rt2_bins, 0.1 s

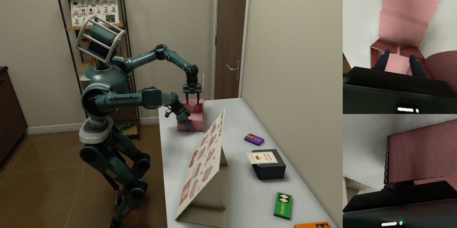R 498 -118 22, 49 -9 -87, 11 99 -4, 19. L 520 93 81, 2 -1 -100, 100 -10 2, 54. Base. Camera 437 -1374 826, -3 87 -49, 100 1 -5

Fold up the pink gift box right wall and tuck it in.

0 128 130 136 126 127 129 217 128 128 128 128 128 128 130 128 128 128
